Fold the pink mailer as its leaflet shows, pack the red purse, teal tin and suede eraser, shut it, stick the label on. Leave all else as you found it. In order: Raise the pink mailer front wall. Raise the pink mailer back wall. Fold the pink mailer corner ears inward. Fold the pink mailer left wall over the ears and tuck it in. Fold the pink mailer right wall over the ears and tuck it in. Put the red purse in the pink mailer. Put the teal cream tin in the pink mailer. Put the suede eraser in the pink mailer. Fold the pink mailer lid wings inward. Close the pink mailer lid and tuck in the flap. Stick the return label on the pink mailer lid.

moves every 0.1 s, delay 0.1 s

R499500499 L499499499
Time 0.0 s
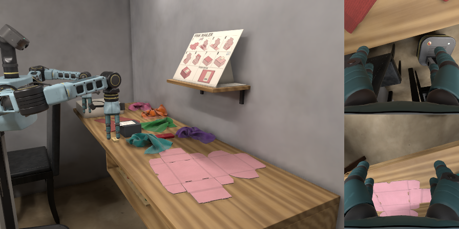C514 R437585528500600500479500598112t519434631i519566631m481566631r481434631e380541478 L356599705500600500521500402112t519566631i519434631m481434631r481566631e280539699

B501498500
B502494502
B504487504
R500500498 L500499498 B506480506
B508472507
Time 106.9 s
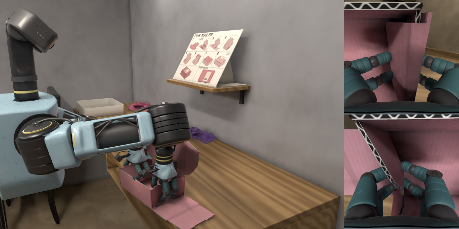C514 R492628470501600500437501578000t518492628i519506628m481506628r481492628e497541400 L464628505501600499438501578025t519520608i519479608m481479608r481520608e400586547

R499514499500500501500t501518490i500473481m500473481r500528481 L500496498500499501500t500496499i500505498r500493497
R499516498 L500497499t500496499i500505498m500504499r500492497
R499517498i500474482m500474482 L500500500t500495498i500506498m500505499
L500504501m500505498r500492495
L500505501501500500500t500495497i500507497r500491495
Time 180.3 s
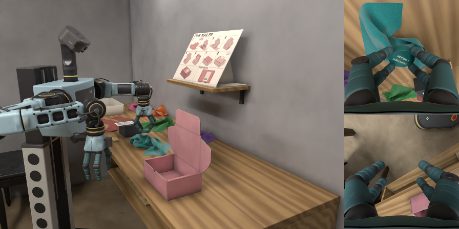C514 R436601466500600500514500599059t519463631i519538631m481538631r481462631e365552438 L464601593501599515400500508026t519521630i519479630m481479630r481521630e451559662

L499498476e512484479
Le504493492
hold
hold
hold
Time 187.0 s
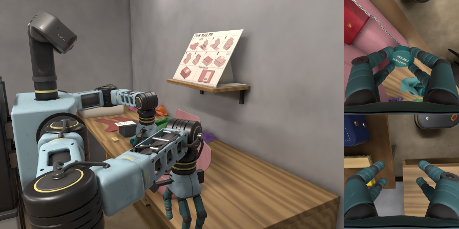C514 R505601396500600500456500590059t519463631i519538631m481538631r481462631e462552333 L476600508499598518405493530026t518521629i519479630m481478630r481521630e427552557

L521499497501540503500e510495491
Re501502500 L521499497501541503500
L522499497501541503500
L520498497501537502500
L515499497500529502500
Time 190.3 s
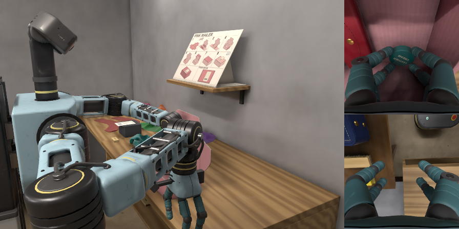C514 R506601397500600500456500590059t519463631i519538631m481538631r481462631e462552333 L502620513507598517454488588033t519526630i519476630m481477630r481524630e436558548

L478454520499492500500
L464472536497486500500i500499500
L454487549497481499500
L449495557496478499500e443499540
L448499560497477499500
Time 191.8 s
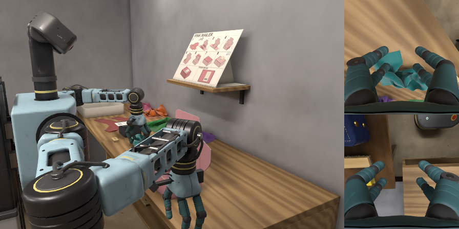C514 R505601397500600500456500590059t519463631i519538631m481538631r481462631e462552333 L457607570501600508405498532046t519532631i519469631m481469631r481531631e380554572

L453508563498476499500
L454509563498476499500
L454509563498476499500
L455510563498476499500
L455511563498476499500
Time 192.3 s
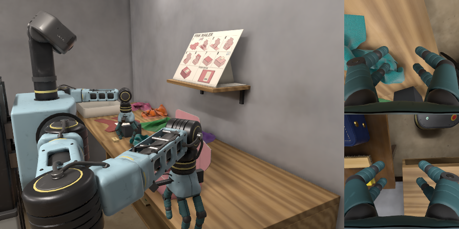C514 R505601397500600500456500590059t519463631i519538631m481538631r481462631e462552333 L441610593500600505400500503046t519532631i519469631m481469631r481531631e366554569

L456512563498476500500
L457514563498477500500
L460516562498477500500
L464517558499478500500e522503506
L475513542500484500500
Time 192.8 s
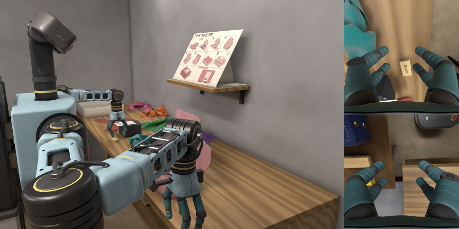C514 R505601397500600500456500590059t519463631i519538631m481538631r481462631e462552333 L422616621500600500405500468046t519532631i519469631m481469631r481531631e366554569

hold
hold
hold
L500499500
hold
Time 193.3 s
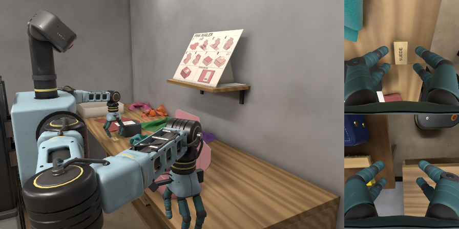C514 R505601397500600500456500590059t519463631i519538631m481538631r481462631e462551333 L416619631500600500411500455046t519532631i519469631m481469631r481531631e370555570

hold
L499513502500499500500t500501500i500498500m500498500r500502500
L498524504
L497526503
L498519502t500501500
hold
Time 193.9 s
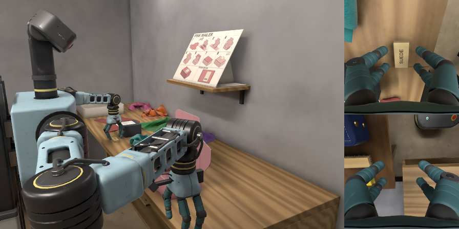C514 R505601397500600500456500590059t519463631i519538631m481538631r481462631e462551333 L416625632500600500411500454048t519532631i519468631m481467631r481532631e373557571

hold
hold
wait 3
L500499499
L500499498
hold
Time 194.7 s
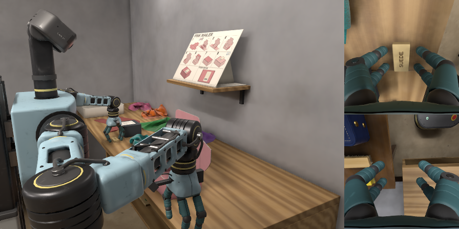C514 R505601397500600500456500590059t519463631i519538631m481538631r481462631e462551333 L415627633500600500411500454049t519533631i519467631m481467631r481533631e373557571

hold
hold
Lt500494500i500506500m500506500r500494500
Lt500488500i500512500m500512500r500488500
Lt500488500i500512500m500512500r500488500
Lt500488500i500512500m500513500r500488500
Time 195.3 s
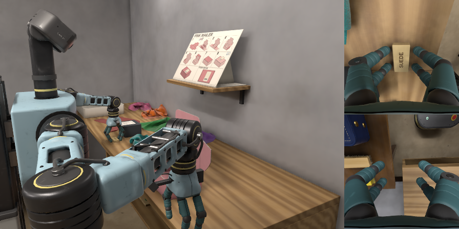C514 R505601397500600500456500590059t519463631i519538631m481538631r481462631e462551333 L416627632500600500411500454034t519525631i519474631m481474631r481526631e373557571

Lt500497499i500504499m500504499r500497499
Lt500494498i500509497m500509497r500492497
Lt500491496i500516494m500515494r500486495
Lt500490496i500516494m500516494r500484495
L500497497r500485495
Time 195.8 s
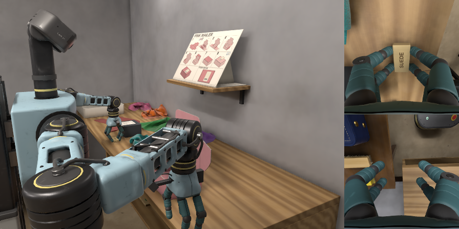C514 R505601397500600500456500590059t519463631i519538631m481538631r481462631e462551333 L416627632500600500411500454025t519520631i519479631m481479631r481521631e373557571

L502490488500503500500
L504482475500507500500
L510479457500513499500
L516479443500518499500
L523481433500521499500
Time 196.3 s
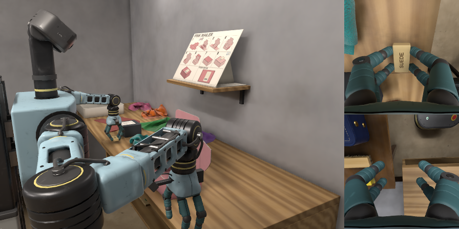C514 R505601397500600500456500590059t519463631i519538631m481538631r481462631e462551333 L417624627500600500408500460025t519520630i519479631m481480631r481521631e367555569

L528483430500523500500
L532485430499524500500
L535486430499524500500
L537487431499524500500
L538487431499524500500
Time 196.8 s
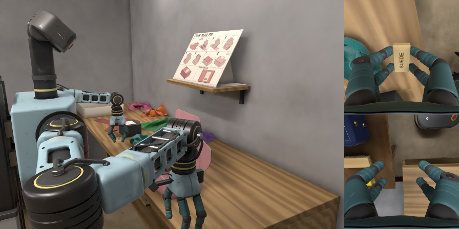C514 R505601397500600500456500590059t519463631i519538631m481538631r481462631e462551333 L429617598500600501400501492025t519520630i519479631m481480631r481521631e359552567

L538487432499524500500
L539487432499524500500
L539487433499524500500
L540488433499524500500e538505510
L540488433499523500500
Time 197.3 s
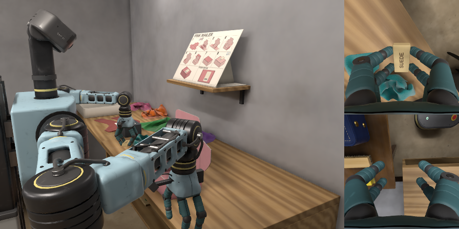C514 R505601397500600500456500590059t519463631i519538631m481538631r481462631e462551333 L444612572500600501403500524025t519520630i519479631m481480631r481521631e366554569

L540488433499523500500
L539488433499523500500
L539488433499524499500
L539488433499524499500
L539488434499524499500e564502491
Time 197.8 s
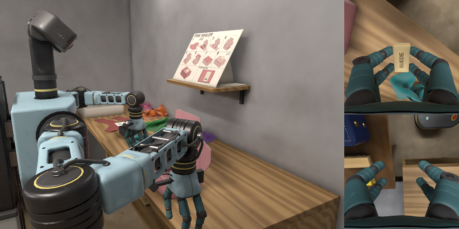C514 R505601397500600500456500590059t519463631i519538631m481538631r481462631e462551333 L460608546500600500415500553025t519520630i519479631m481480631r481521631e386556572

L539489434499523500500e566500486
L539489434500523500500e567499480
L539490434500523500500e568498473
L539490434500523499500e565496468
L536492439500522499500
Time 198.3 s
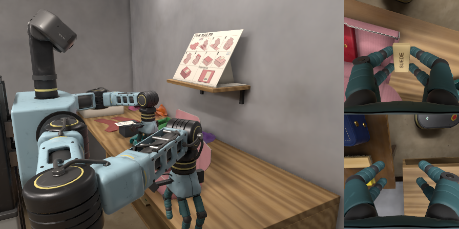C514 R505601396500600500456500590059t519463631i519538631m481538631r481462631e462551333 L476603520499600500436499577025t519520630i519479631m481480631r481521631e412557566

L531493447499519499500
L520496463499513499500
L510498480
L503499493
L500499499500501499500
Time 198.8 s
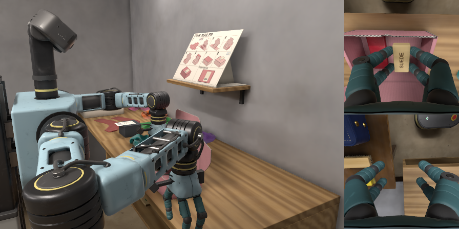C514 R505601396500600500456500590059t519463631i519538631m481538631r481462631e462551333 L486602503499600500453500588025t519520630i519479631m481480631r481521631e430556555

hold
hold
L503516503
L507533505
L506549505
